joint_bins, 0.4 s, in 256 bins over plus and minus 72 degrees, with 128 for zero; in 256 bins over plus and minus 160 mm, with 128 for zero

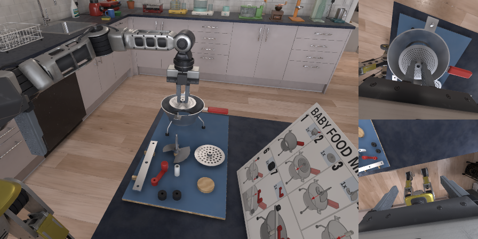R joints 140 28 -99 99 -44 98 -109, 332 -80 1222, 0 0 -100, 0 -100 0, 110. L joints 122 66 -121 72 102 -93 -84, 462 489 1040, 0 0 -100, 100 4 0, 17. Torso joints 413. Base. Camera 574 -219 1438, -14 81 -57, 98 18 2

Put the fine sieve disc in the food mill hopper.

128 128 128 128 128 128 128 255 126 128 128 129 128 130 128 0 128 128 128 128
